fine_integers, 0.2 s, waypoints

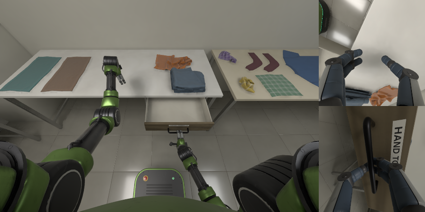R 458 -155 688, 97 2 -24, 24 0 97, 0, tips 0 -5 143, 12 -1 143, -12 0 143. L 799 303 930, 11 -9 -99, 90 44 6, 44, tips 0 31 146, 12 -30 147, -12 -30 147. Base. Head 0 55. Camera 109 0 1552, 57 0 -82, 0 -100 0
45751,-15540,68834,13786,14033,10940,0,0,-489,14270,1152,-58,14324,-1151,-8,14254,79865,30284,92990,15902,25479,-250,4418,0,3145,14556,1152,-2986,14689,-1152,-2981,14682,0,0,0,5,9585

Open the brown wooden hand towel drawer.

44325,-15543,68973,13812,14071,10911,0,0,1895,12752,1152,-1537,13488,-1152,-1408,13454,79783,30287,93090,15897,25470,-242,4423,0,3097,14557,1152,-2945,14682,-1152,-2915,14675,1,-4,-1,-22,9582
